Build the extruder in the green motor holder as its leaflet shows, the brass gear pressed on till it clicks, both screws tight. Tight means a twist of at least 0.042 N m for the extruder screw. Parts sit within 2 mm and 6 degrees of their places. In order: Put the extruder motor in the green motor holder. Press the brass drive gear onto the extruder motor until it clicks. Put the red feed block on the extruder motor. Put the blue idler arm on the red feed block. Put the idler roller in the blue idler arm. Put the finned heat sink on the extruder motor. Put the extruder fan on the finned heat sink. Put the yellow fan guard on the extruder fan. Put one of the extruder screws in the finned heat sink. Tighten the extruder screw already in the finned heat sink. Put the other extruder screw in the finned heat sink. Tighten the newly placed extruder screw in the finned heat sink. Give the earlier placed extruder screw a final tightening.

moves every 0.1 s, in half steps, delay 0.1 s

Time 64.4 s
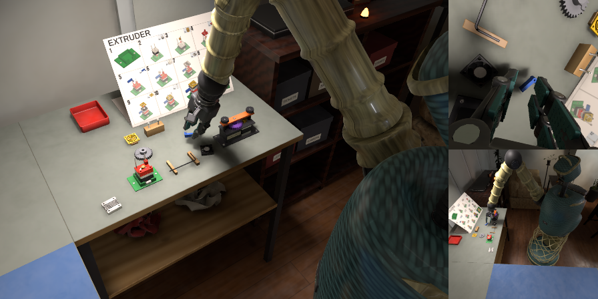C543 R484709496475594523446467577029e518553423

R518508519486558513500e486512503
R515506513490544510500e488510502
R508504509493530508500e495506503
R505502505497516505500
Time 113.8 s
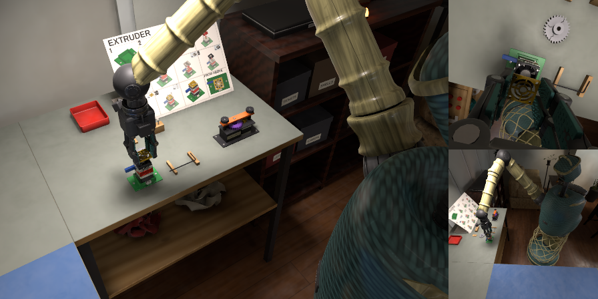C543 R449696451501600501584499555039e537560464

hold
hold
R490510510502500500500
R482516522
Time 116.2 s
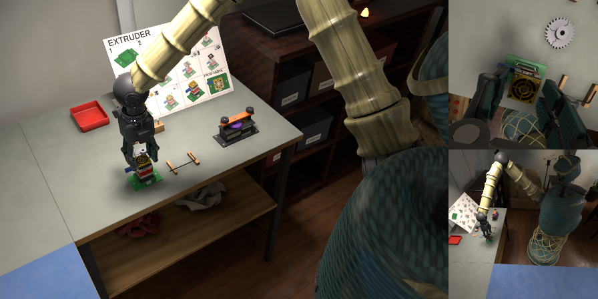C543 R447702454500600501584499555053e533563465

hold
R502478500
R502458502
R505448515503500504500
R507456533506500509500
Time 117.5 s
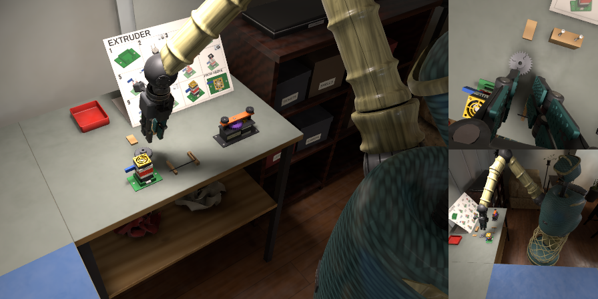C543 R453697476481598511583510556024e548557469

R514516548494500489500
R517520562492500483500
R520522567490500482500
R519522563490500482500
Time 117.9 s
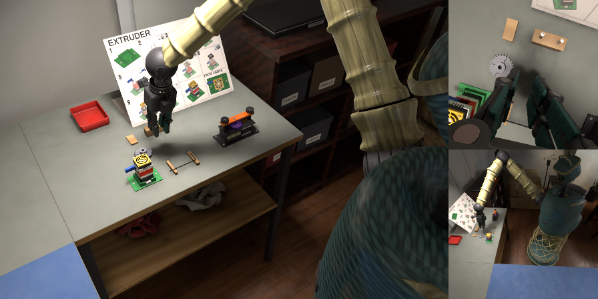C543 R457702490492600504583504555024e553567483

R515516550493500485500
R511512534496500491500
R505506515499500494500
R503500504
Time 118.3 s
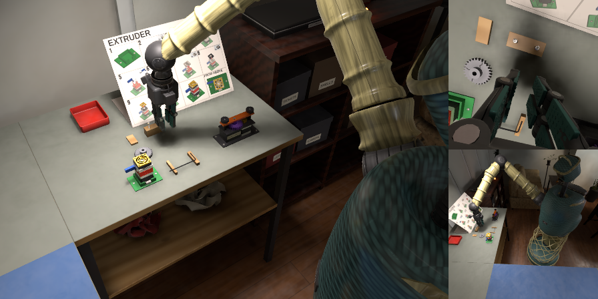C543 R459705498500600500583500555024e553573489

hold
hold
R492506510
R484514522
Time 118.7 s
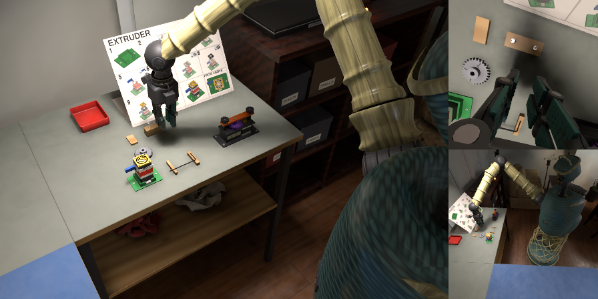C543 R459705499501600500583500555024e552574489

R481520528
R479520529
R483516524
R488512519
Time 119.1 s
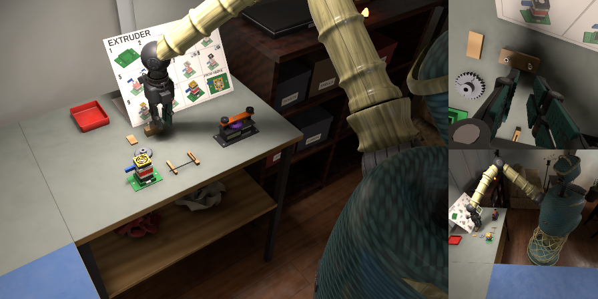C543 R455709504501600500583500555024e549578491

R494508509
hold
R500498500
hold
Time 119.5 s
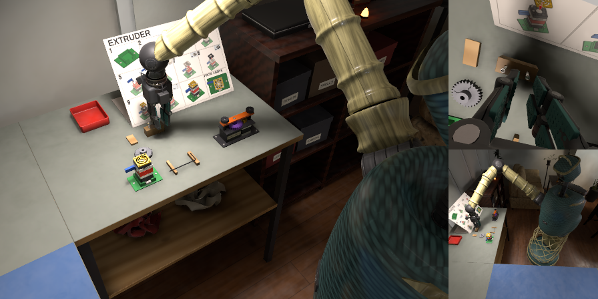C543 R454711506501600500583500555024e547580492

R500498500500500502476
hold
hold
hold
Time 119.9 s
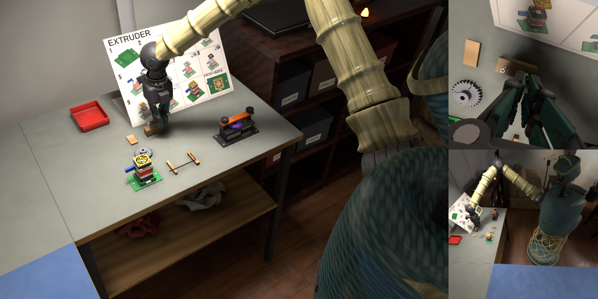C543 R454710506500600500583500555005e548580492

hold
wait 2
R500476498
R501454496
R503442485
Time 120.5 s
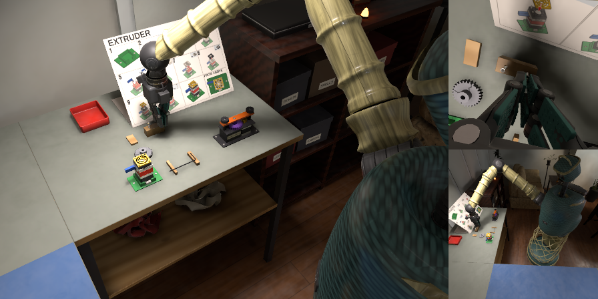C543 R454709506500600500583500555005e549579492

R502446471
R501458447
R504472423
R506474403500500498500
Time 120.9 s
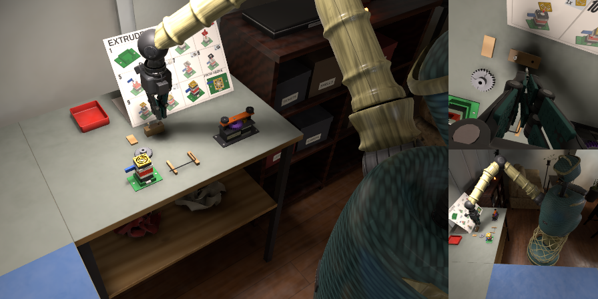C543 R454697498499600500583500555005e552570486

R505470389e495458456
R506470382500500498500e494458452
R508472382e493458448
R508472384e493460446
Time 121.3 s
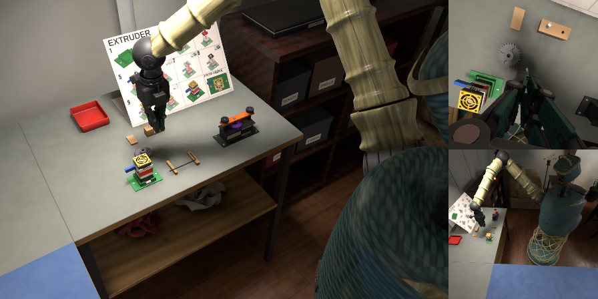C543 R455692478500600501584499555005e551563478

R507472388e491464449
R505474399e493470455
R503480418500500498500e492476461
R502496442
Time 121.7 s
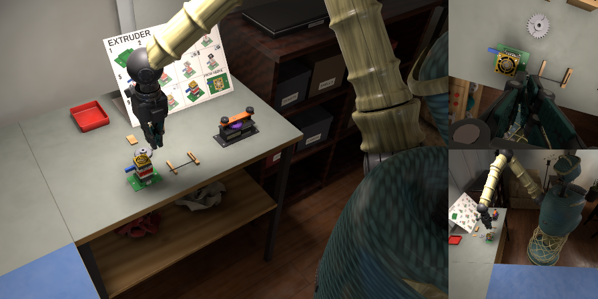C543 R457686454501600501584499555005e549554466

R503508465
R501510484
hold
hold
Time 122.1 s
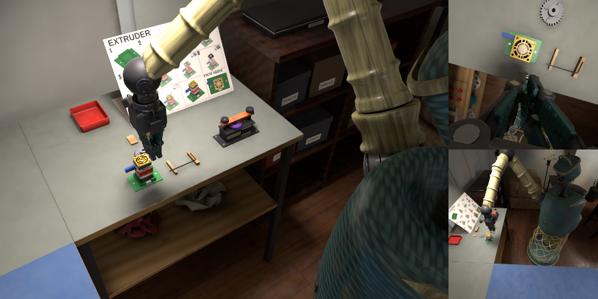C543 R457687446501600501584498555005e547553461

hold
R492504512498500502500
R486508521497502505500
R489512517497502505500
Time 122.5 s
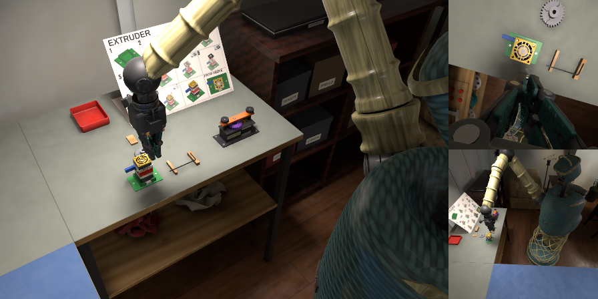C543 R456687448500600500584500554005e547554464

R497512507
R500512498
R500514498
R500512500
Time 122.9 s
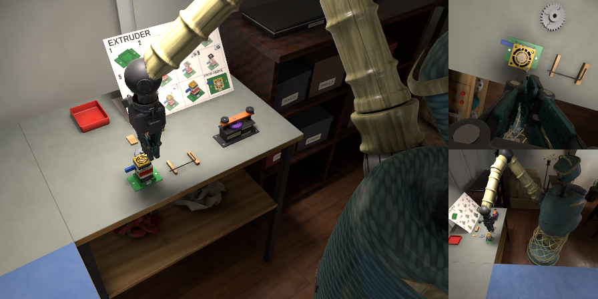C543 R455690448499600499584501554005e546555465

hold
hold
hold
R500510498
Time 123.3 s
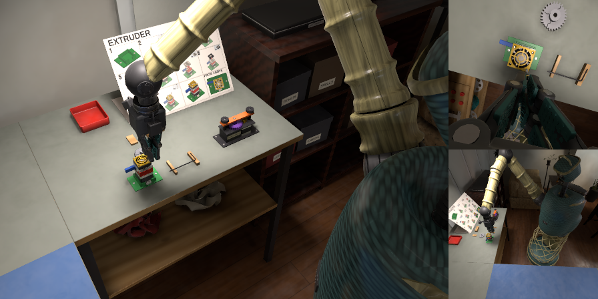C543 R455691449499600499584502554005e545556465

R500522500
R500518500
hold
hold
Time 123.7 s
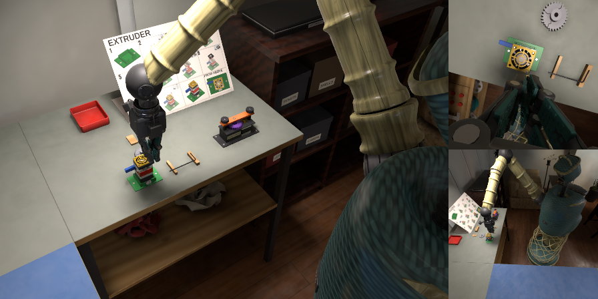C543 R455693449498600500584502554005e544556464

hold
R500502500500500498500
R500496500
R500496500502500498500
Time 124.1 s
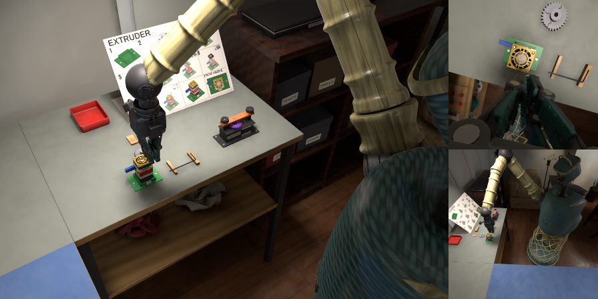C543 R455693449499600500584501554005e544556464

R502496500502500498500
R502502498
R500508500
R500510500
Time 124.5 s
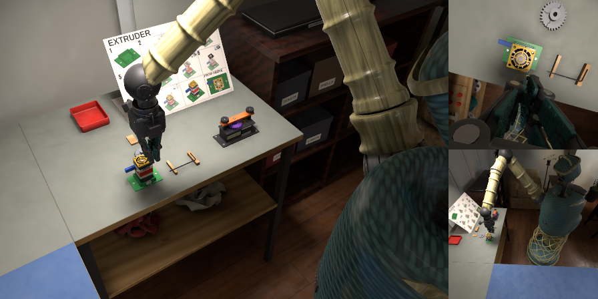C543 R455693449500600501584500554005e543556463

R500508500
hold
hold
hold
R500510498
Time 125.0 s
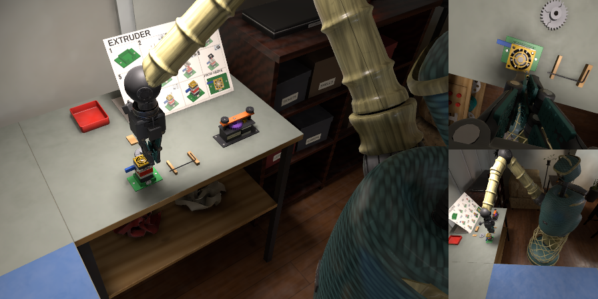C543 R455694449500600501584500554005e542556463

R500518498
R500514500
hold
hold
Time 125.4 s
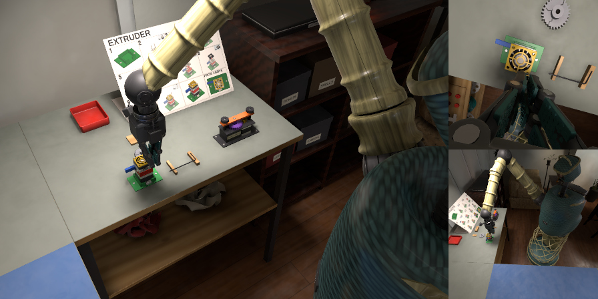C543 R455697449500600501584500554005e541557463

hold
R500500498
R500502498
R500506498
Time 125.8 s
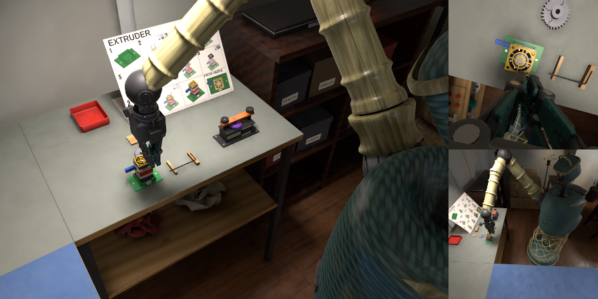C543 R455697449500600501584500554005e541557463

R500512500498500500500
R500516500
R502516500
R502510498
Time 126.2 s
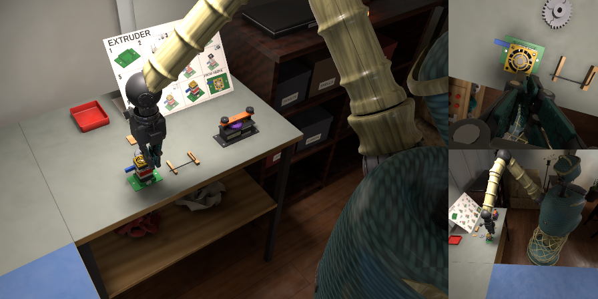C543 R455699449500600500584500554005e540558464

hold
hold
R500504500498500500500
hold
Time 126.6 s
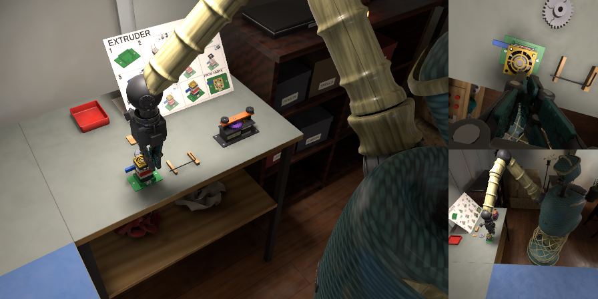C543 R455700449499600500584501554005e539558464

hold
R497502496500522500500
R492502493500546500500
R486502493500572500500
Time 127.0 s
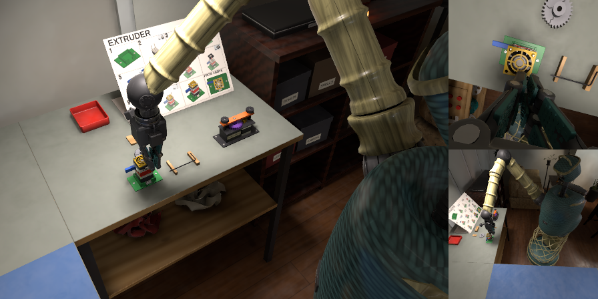C543 R455700449498600500587501549005e539558462

R482502493500592500500
R481502496500602500500
R482504500500602500500
R482504504500602500500
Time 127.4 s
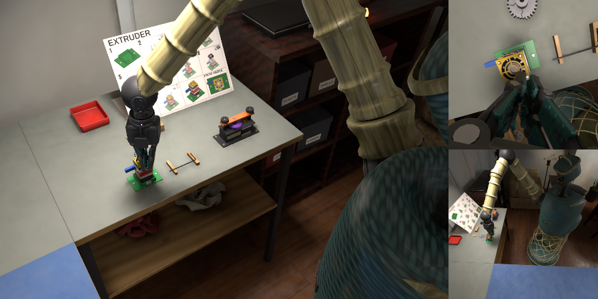C543 R452700448499600501599501487005e532553446

R481504508500604502500
R484504510500604502500
R488504511500596502510
R491504508500560502508
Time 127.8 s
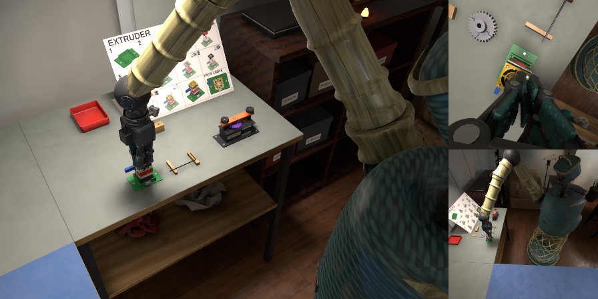C543 R448699450500600503555502416005e522551426

hold
R500502500500504500500
R502500500
hold
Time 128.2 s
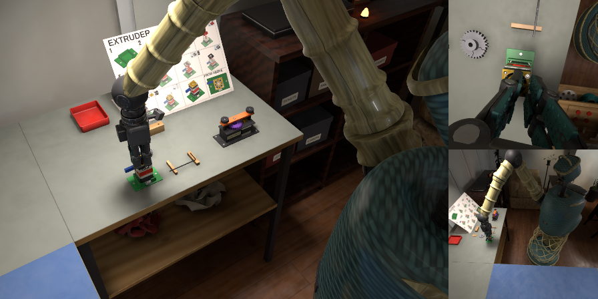C543 R447700451500600503539502408014e521551424

hold
hold
hold
R500502500
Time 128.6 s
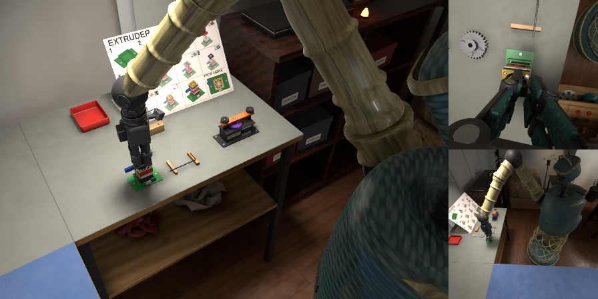C543 R447700451500600503539502408014e521551424

hold
hold
hold
R508500500498470498500
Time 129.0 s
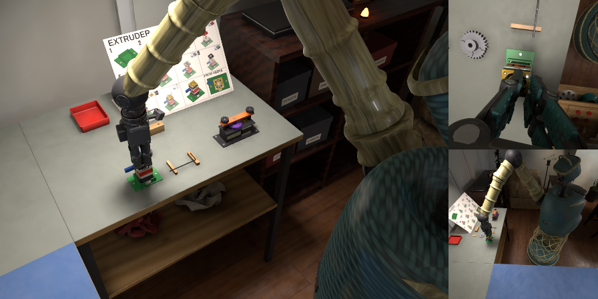C543 R447700451500600503539502408014e521551424

R514500499498438498500
R516500497498416498500e530502567
R512498491498404498500e531506569
R511498492500400498500e532510575
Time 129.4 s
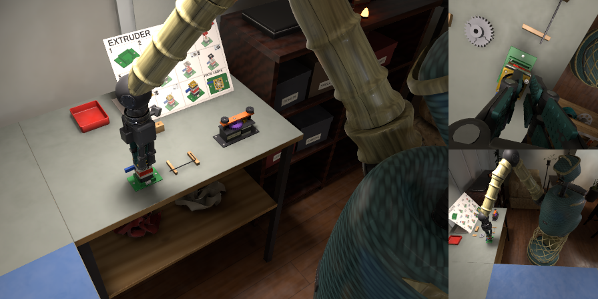C543 R450700451501600501571500430014e525551434

R513498495500400500500
R514500499500398500500
R515500501500398500500
R513498501500400500500
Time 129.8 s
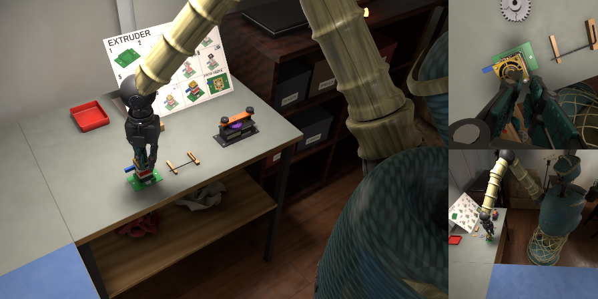C543 R453700449501600501600499500014e533554451

R511498504500400500500
R512500508500398498500
R510500510500398498500
R508500511500400500500
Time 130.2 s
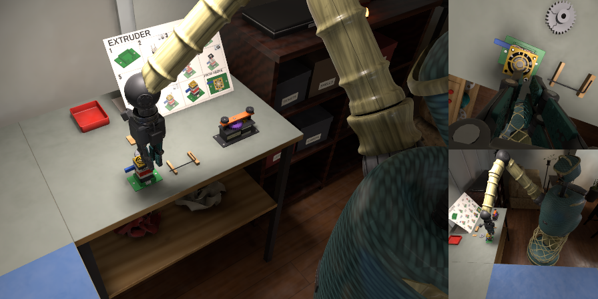C543 R455700451501600501565499576014e542564474

R506500511500402500500
R504500511500412500500
R500500508500432500486
R500500500500492500500
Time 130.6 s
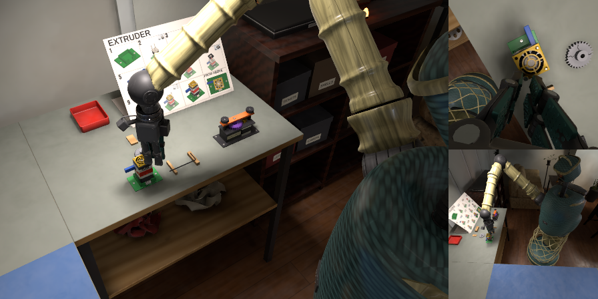C543 R456700453501600501502499600014e547573486

R500500490500554500500
R497500484500592500500
R492500483500610500500
R489500488500616500500
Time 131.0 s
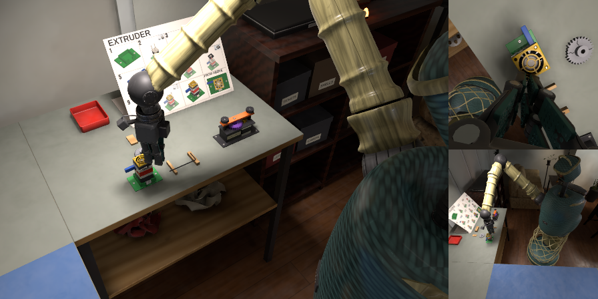C543 R456700451501600501543499590006e543565475

R487500488500618500500
R486500493500618500500
R485502495500616500500
R485502499500616500500
